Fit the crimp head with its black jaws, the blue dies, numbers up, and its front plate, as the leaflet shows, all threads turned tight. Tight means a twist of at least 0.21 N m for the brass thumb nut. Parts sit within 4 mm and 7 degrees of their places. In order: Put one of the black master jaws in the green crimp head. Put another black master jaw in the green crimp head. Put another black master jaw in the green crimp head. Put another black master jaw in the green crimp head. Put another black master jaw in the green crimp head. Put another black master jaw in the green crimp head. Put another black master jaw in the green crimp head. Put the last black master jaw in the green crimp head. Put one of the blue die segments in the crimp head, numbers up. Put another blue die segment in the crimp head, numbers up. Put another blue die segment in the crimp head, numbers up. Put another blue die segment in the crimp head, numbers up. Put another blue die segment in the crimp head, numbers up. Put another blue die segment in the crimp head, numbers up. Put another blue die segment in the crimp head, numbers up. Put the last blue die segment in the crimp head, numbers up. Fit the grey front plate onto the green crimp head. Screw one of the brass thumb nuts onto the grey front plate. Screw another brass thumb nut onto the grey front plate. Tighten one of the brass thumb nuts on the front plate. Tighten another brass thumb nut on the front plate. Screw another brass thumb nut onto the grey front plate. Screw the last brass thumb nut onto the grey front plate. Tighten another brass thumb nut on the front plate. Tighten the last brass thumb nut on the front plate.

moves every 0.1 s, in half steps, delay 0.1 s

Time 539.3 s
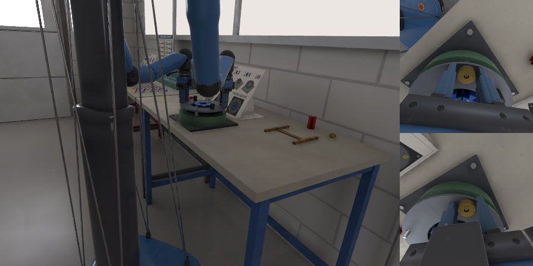C520 R531580566500600500548500412038e508541492 L480581581500600500501500600038e424541528

R501500498500386500500 L500500500500386500500
R499500497500384500500 L499500497500384500500
R498500499500384500500 L499500497500384500500
R500498500500386500500 L500498500500386500500
R500498500500386500500 L500498500500386500500
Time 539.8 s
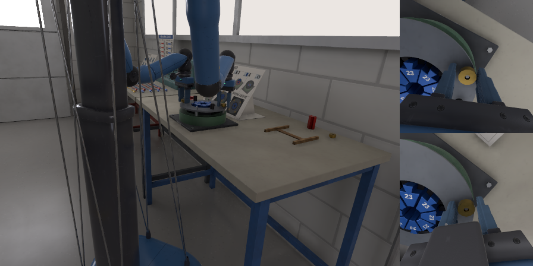C520 R531581566500600500600500493038e508542492 L480581581500600500417500556038e424541528

R500500500500386500500 L500500500498384499500
R500500500500384500500 L500500500498384499500
R500500500500384500500 L500500500500386500500
R500500500500386500500 L500498500500386500500
R500500500500386500500 L500498500500386500500
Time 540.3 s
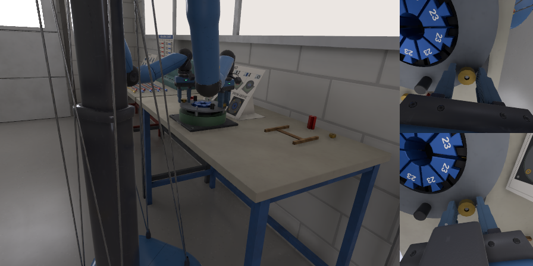C520 R531581566500600500551500586038e508541492 L480581581500600500413500451038e424541528

R498498499500384500500 L500500500500386500500
R498498499500384500500 L498500499500384500500
R500500500500386500500 L498500499500384500500
R500500500500386500500 L500500500500386500500
R500500500500394500481 L500500500500394500480
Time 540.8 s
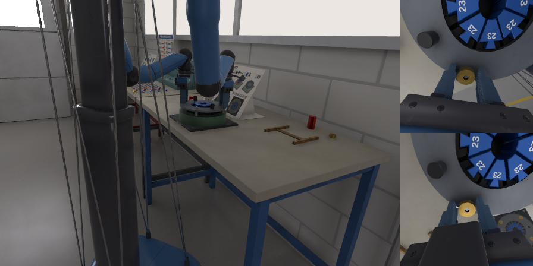C520 R531581566500600499446501584038e508541492 L480581581500600500505500400038e424541528

R500500500500434500500 L500498500500434500500
R500498500500478500500 L500498500500478500500
hold
hold
L499500497500500500500
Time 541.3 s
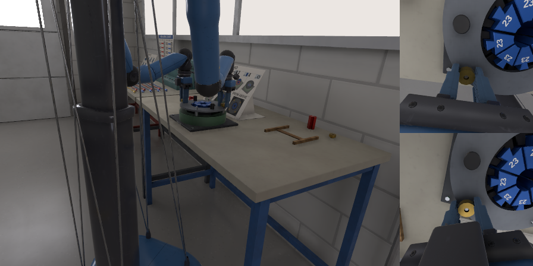C520 R531581566500600499417501556029e508541492 L480581582500600500545500410027e424541528

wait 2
R500498500500548500500 L499500497500550500500
R500498500500598500500 L499500497500598500500
R501498498501614498500 L501500498500614500500
R501498498501614498500 L501500498500616500500
R501498498500614500500 L501500498500616500500
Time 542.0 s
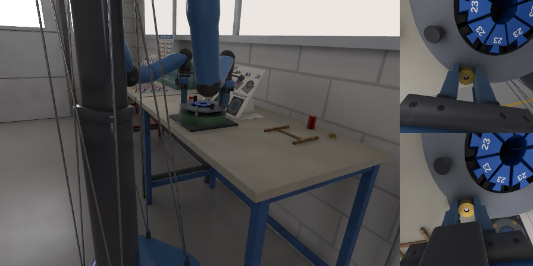C520 R531581566500600500473500596029e508542492 L480581581500600500476500403027e424541528

R500498500500616500500 L500500500500616500500
R500498500500616500500 L500500500500616500500
R501498498500614500500 L500500500500614500500
R501498498500614500500 L500500500500614500500
R501498498501616498500 L502500501500614500500
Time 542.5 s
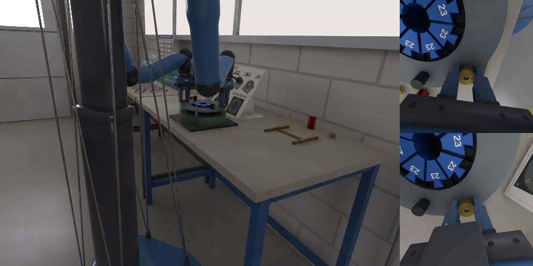C520 R531581566500600499574500567029e508541492 L480581581500600500402500478027e424541528

R501498498501616498500 L502500501500616500500
R501498498500614500500 L503500499500616500500
R501498498500614500500 L503500499500614500500
R501498498500616500500 L503500499500614500500
R498500499500616500500 L503500499500616500500
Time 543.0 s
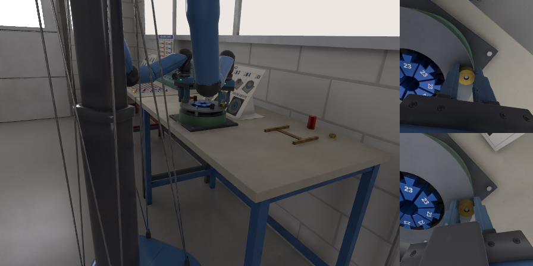C520 R531581566500600500593500464029e508542492 L480581581500600500436500577027e424541528

R500500500500614500500 L503500499498616499500
R501500498500614500500 L503500499498616499500
R501500498500616500500 L504500498500616500500
R501500498500616500500 L504500498500614500500
R501500498500614500500 L504500498498614499500
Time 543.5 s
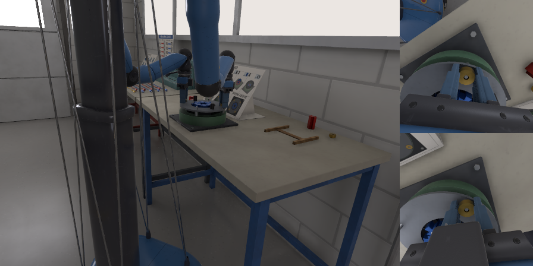C520 R531581566500600500509500400029e508542492 L480581582500600500541500591027e424541528

R501500498500614500500 L504500498498616499500
R500500500500616500500 L504500498500616500500
R500500500500616500500 L502500497500616500500
R501500498500614500500 L502500497500616500500
R501500498500614500500 L502500497500614500500
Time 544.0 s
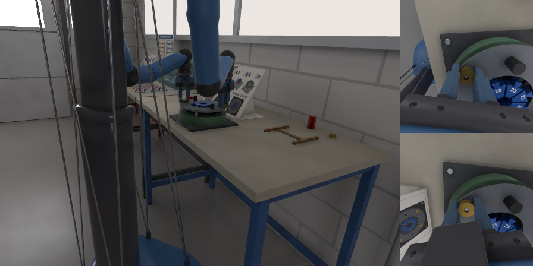C520 R531581566500600500415500447029e508542492 L480581582500600500600500504027e424541528

R501500498500608500510 L502500497500606500511
R501500498500566500509 L502500497500566500500
R501498498500522500500 L502500497500524500500
hold
R500500500
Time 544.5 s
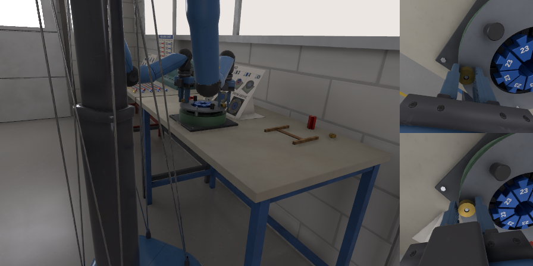C520 R531581566500600500400500507038e508542492 L480581582500600500583500444029e424541528

L499500497500498500500
hold
hold
hold
hold
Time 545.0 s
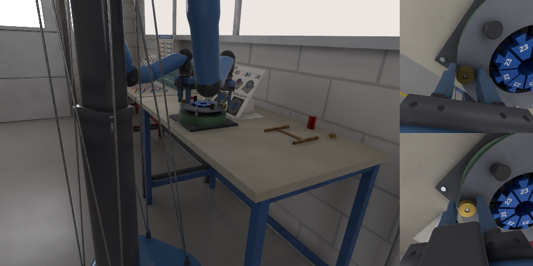C520 R531581566500600500400500507038e508542492 L480581581500600500583500444038e424541528

R501498498500454500500 L500498500500454500500
R501498498500408500500 L500498500500406500500
R498500499500392500500 L500500500500392500500
R498500499500392500500 L500500500500392500500
R500500500500392500500 L500500500500392500500
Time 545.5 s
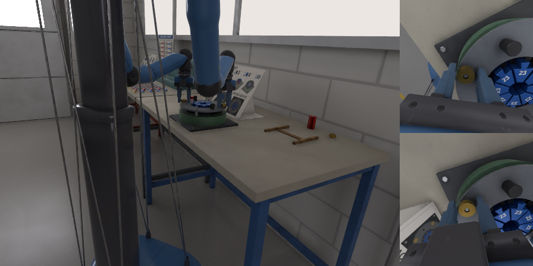C520 R531581566500600500417500444038e508542492 L480581581500600500600500508038e424541528

R500500500500390500500 L500500500500392500500
R500500500500392500500 L500500500500392500500
R500500500500392500500 L500500500500392500500
R500498500500392500500 L500498500500390500500
R500498500500392500500 L500498500500390500500
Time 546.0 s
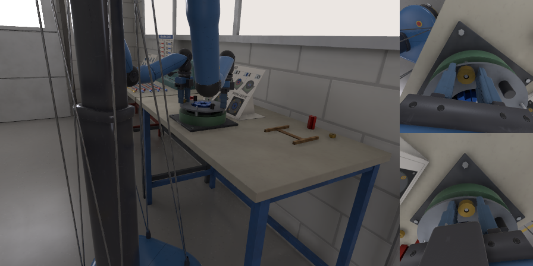C520 R531581566500600500507500400038e508542492 L480581581500600500543500590038e424541528

R500500500500392500500 L501500498498392499500
R500500500500390500500 L501500498498392499500
R498500499498390499500 L498500499499392502500
R498500499498392499500 L498500499499392502500
R500498500500392500500 L500498500500392500500
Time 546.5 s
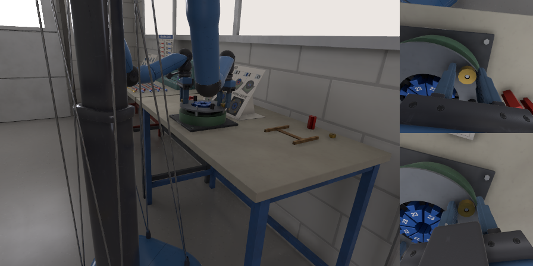C520 R531581566501600500590499457038e508542492 L480581581500600500444500583038e424541528

R500498500500392500500 L500498500500392500500
R501500498500392500500 L500500500500392500500
R501500498499392502500 L500500500500392500500
R500500500500392500500 L500500500500390500500
R500500500500398500480 L500500500500398500480
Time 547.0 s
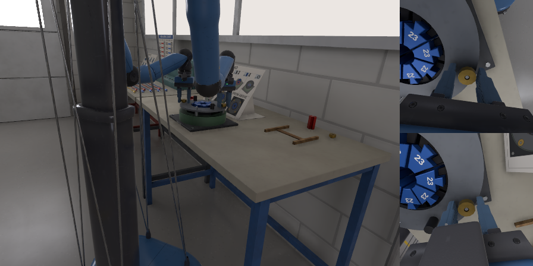C520 R531581566500600500583500556038e508542492 L480581581500600500400500492038e424541528

R498500499500438500500 L500500500500438500500
R500498500500480500500
hold
L498498499500500500500
hold
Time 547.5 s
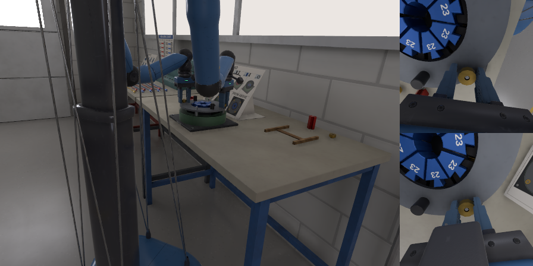C520 R531581566500600500556500583027e508542492 L480581581500600500410500456029e424541528

hold
hold
R498498499500542500500 L500498500500542500500
R498498499500586500500 L500500500500586500500
R498498499500600500500 L502500501500600500500
R500498500500600500500 L502500501500600500500
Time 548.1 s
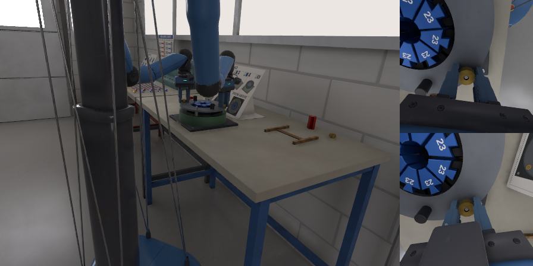C520 R531581566500600500585500553027e508542492 L480581581500600500400500495029e424541528

R500498500500600500500 L502500501500600500500
R500498500500600500500 L503500499500602500500
R500500500500600500500 L503500499500602500500
R500500500500598500500 L503500499500602500500
R500500500500600500500 L503500499500602500500
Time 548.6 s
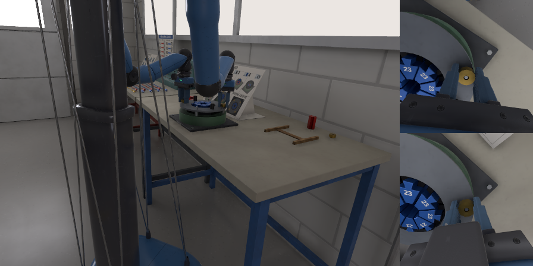C520 R531581566500600500592500461027e508542492 L480581581500600500439500579029e424541528

R500500500500598500500 L503500499500598500500
R500500500500582500500 L503500499498584499500
R500498500500566500500 L504500498498568499500
R501498498500560500500 L504500498500560500500
R501498498500556500500 L504500498500558500500
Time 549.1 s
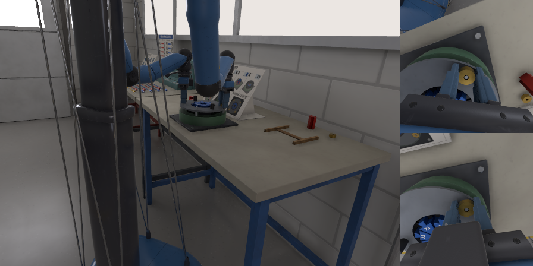C520 R531581566500600500537500407027e508542492 L480581582500600500513500599029e424541528

R501498498500542500500 L501500498500544500500
R501498498500528500500 L498500499498528499500
R501498498500522500500 L498500499500522500500
R500500500500498500500 L500500500500498500500
hold
